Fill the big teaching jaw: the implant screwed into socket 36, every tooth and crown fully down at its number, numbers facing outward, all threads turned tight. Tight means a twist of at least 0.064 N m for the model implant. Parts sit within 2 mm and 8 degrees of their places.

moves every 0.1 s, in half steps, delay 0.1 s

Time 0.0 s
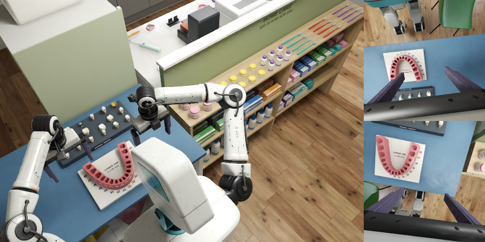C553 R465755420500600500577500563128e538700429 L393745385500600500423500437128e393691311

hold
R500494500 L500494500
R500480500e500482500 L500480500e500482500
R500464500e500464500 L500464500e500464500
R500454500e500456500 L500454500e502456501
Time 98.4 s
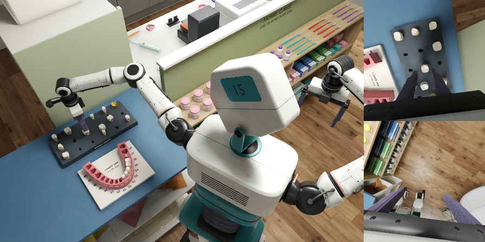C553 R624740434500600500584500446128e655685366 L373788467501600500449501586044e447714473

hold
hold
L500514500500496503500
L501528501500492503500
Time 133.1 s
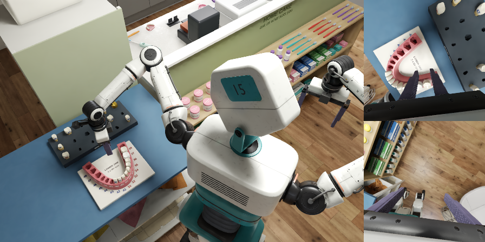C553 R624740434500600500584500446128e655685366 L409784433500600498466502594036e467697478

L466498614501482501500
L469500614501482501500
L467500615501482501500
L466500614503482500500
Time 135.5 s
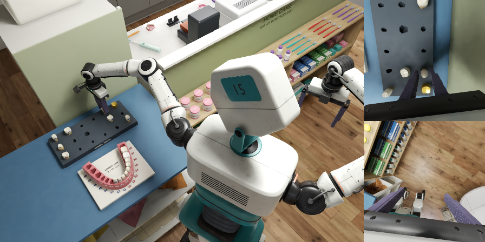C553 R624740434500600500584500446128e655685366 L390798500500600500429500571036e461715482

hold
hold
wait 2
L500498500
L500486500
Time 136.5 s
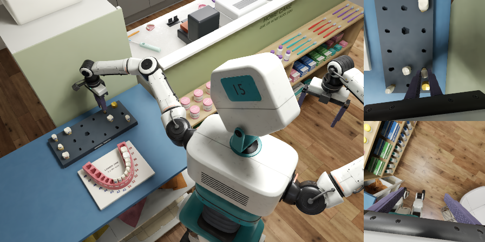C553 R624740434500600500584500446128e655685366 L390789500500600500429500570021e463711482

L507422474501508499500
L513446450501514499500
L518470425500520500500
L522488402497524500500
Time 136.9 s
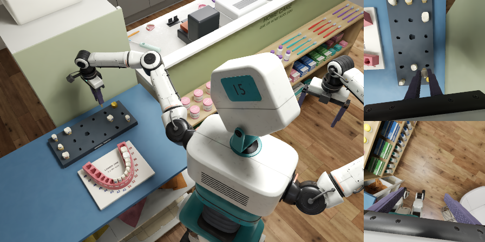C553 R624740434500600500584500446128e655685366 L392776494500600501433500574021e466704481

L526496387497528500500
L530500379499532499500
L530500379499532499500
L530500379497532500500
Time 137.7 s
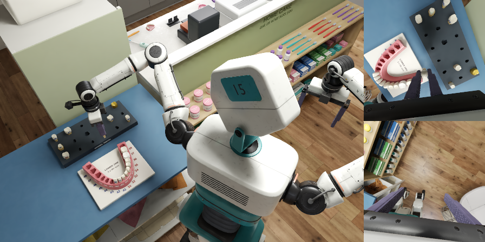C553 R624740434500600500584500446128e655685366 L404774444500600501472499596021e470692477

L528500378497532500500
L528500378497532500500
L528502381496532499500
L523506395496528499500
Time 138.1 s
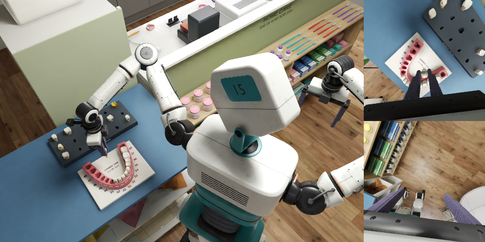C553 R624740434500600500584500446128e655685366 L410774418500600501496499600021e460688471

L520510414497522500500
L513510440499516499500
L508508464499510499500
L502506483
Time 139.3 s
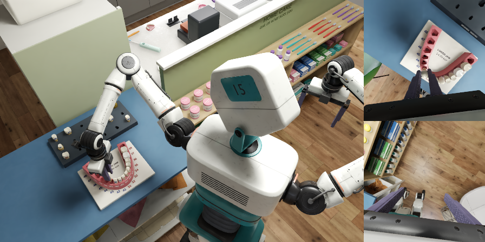C553 R624740434500600500584500446128e655685366 L415784397499600500516500599021e445690461

L500540500
L500528500
L500520500
L500514500
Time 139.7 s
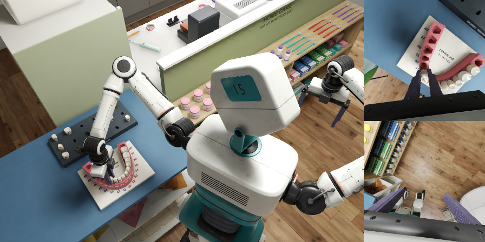C553 R624740434500600500584500446128e655685366 L415793397499600500515500599021e442693460

L500510500e495512503
L500508500e495516506
L500506500e498514506
hold
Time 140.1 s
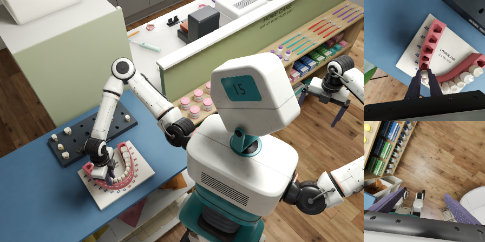C553 R624740434500600500584500446128e655685366 L415795397499600500516500599021e440696460

hold
hold
L500500500500500500510
hold
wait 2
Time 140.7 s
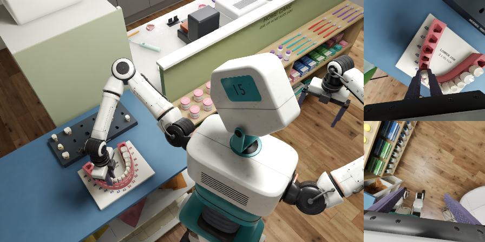C553 R624740434500600500584500446128e655685366 L415795397499600500516500599021e440696461

hold
hold
L500494500
L500480500
L500464500
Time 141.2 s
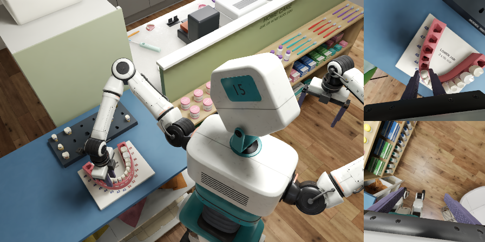C553 R624740434500600500584500446128e655685366 L415795397499600500516500599031e441696461

L500450500
L500454503
L501474508500498500500
L502492525500494500506
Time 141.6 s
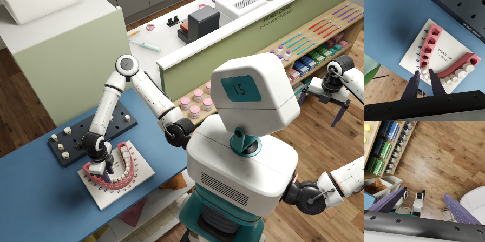C553 R624740434500600500584500446128e655685366 L415785397499600500516500599031e444693462

L504498549500488497500
L506500578501484499500
L509500601500478500500
L510500616500474500500
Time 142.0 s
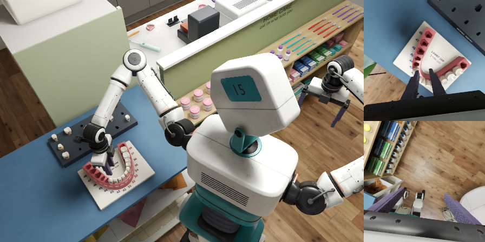C553 R624740434500600500584500446128e655685366 L416784408500600500507500600036e453689467

L510500624500474500500
L509500626501474501500
L510498624503472500500
L512498625503472500500
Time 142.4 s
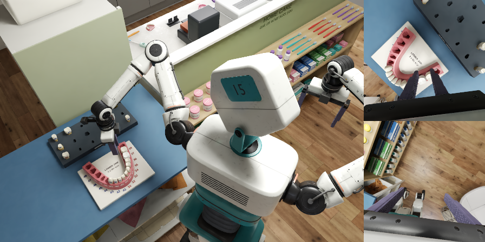C553 R624740434500600500584500446128e655685366 L418784437499600499486501599037e479689478

L510500627503472500500
L509500626503472500500
L509500626501472499500
L510506616501474499500
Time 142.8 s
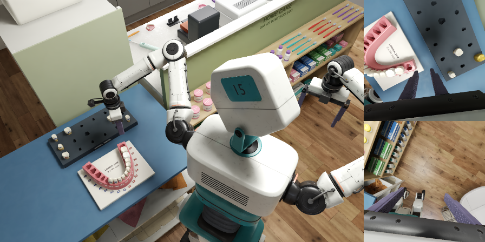C553 R624740434500600500584500446128e655685366 L421784464499600499465501594037e492695482

L509516599503478500500
L506518575503484500500
L503518548503488500500
L500512527
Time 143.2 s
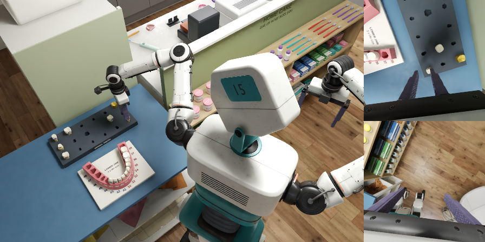C553 R624740434500600500584500446128e655685366 L423787484500600499452501588037e495700484

L499506510501498501500
hold
hold
hold
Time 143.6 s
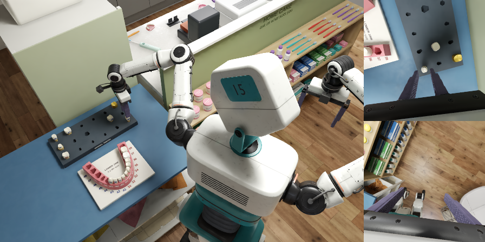C553 R624740434500600500584500446128e655685366 L423789486500600499450500587037e495701484

L499512499501492499500
L499526499501482499500
L497536500500478500500
L500540500500480500500
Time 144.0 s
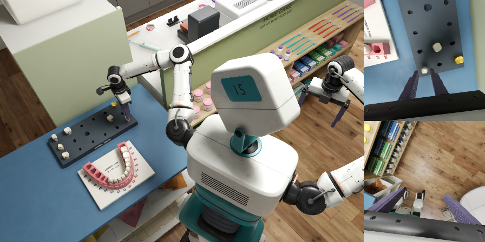C553 R624740434500600500584500446128e655685366 L422791486500600500445500583037e494702485

L500532500501488501500
L500520500
L500512500
L500508500500500500463
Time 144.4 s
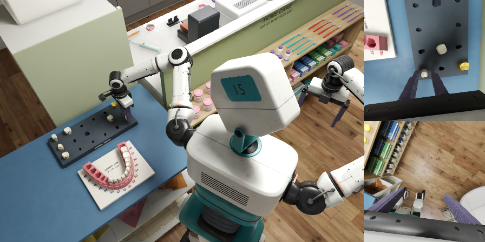C553 R624740434500600500584500446128e655685366 L422799486500600500437500578037e493706486

hold
L500500500
hold
hold
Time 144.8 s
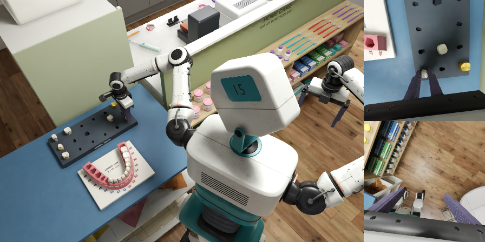C553 R624740434500600500584500446128e655685366 L422799486500600500437500578021e493706486

L500500500
L500498500
L500486500
L500470500
L501448499
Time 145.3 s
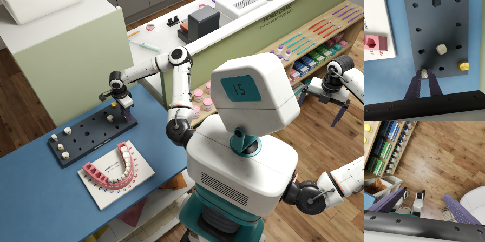C553 R624740434500600500584500446128e655685366 L422797486500600501437499578021e493705486

L500426497
L498416490499504499500
L496422478499508499500
L494444455500516500500
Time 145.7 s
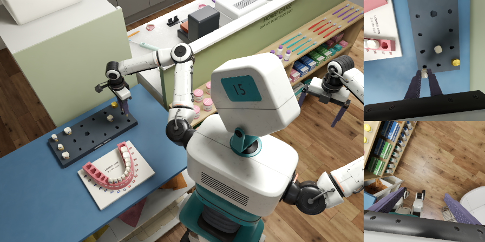C553 R624740434500600500584500446128e655685366 L422781484500600500439500579020e496699484

L492466431500524500500
L486484407500532500500
L482496391499538499500
L482502382499542499500
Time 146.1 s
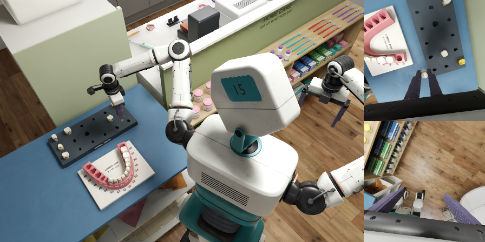C553 R624740434500600500584500446128e655685366 L419775464500600501459499591020e490690480

L481500379497542500500
L483500378499542501500e439462470
L483500381499544501500e431464463
L481500379497544500500e428472460
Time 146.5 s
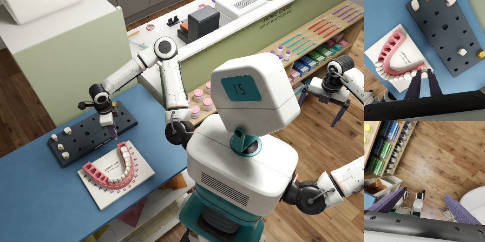C553 R624740434500600500584500446128e655685366 L416775438500600502490499600020e476682473

L481500379497542500500
L482500382499542501500
L483500383499542501500
L484502398497536500500e429500456
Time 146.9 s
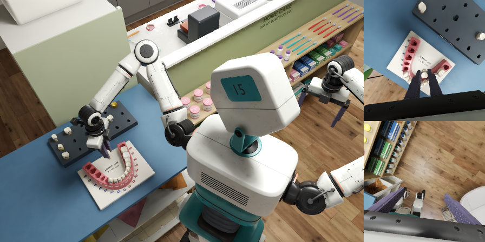C553 R624740434500600500584500446128e655685366 L412775413501600502522498598020e459678461

L486506416497530500500e436522476
L489506443496520502500e454528489
L492504466499512501500e471522496
L495502485499506501500e486512498
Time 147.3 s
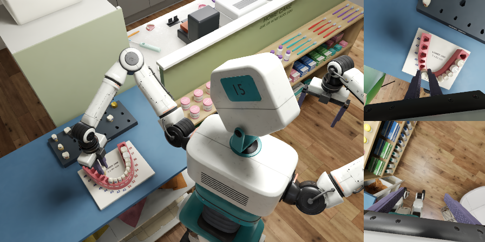C553 R624740434500600500584500446128e655685366 L410776400501600500536499593020e450681458

Le496504502
hold
hold
L500518500e490518505
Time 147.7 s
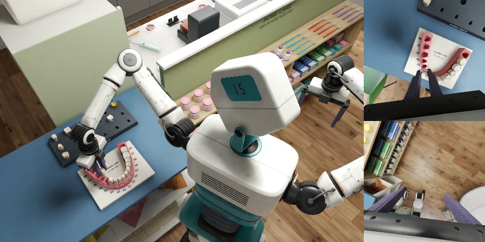C553 R624740434500600500584500446128e655685366 L410776399500600500538500593020e448682458

L500536500e479536511
L500550500e473550516
L500556500e475546513
L500550500e479538506
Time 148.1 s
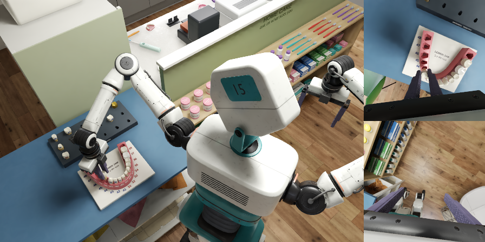C553 R624740434500600500584500446128e655685366 L410786398501600500538500593020e443692460

L500540500501500501500e483534507
L500528500e489524506
L500522500
L500516500
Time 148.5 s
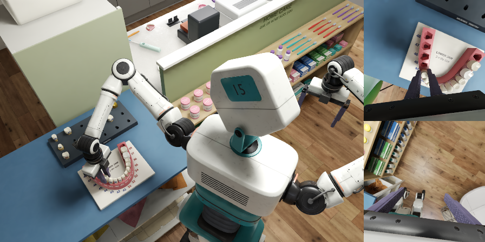C553 R624740434500600500584500446128e655685366 L410793399500600500538500593020e440697461

L500512500
L500506500
L500504500
hold
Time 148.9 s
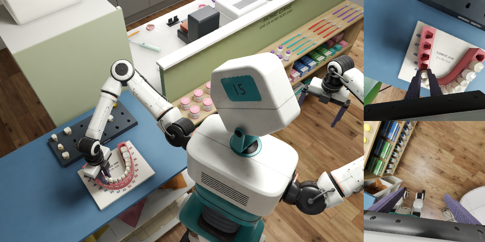C553 R624740434500600500584500446128e655685366 L410795399500600501538499593020e439698460

hold
L500504500500500500511
hold
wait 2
L500492500
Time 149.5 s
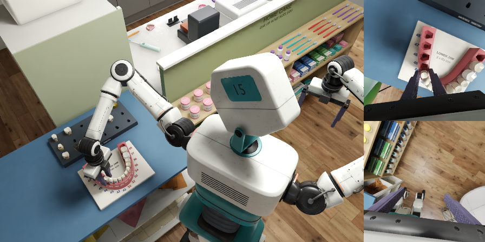C553 R624740434500600500584500446128e655685366 L410795399500600501538499593031e439698460

L500478500
L500462500
L500448500
L500454503
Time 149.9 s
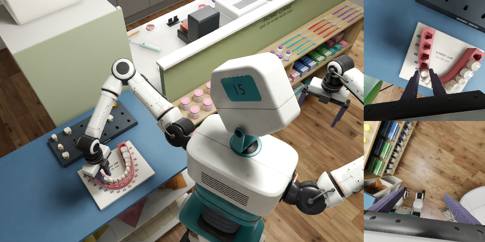C553 R624740434500600500584500446128e655685366 L410791399500600501538500593031e441696461

L499474510500498500500
L497490524500490500510
L494496549499478499500
L492500576500468500500
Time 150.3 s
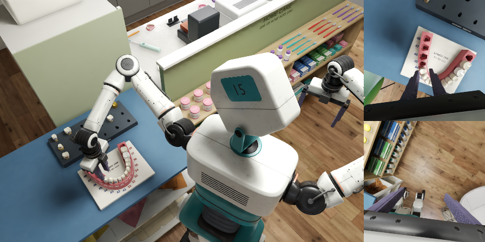C553 R624740434500600500584500446128e655685366 L409784402500600500533500595031e447693465

L489500600500458500500
L486500616500450500500
L486500624500446500500
L486500627503446500500
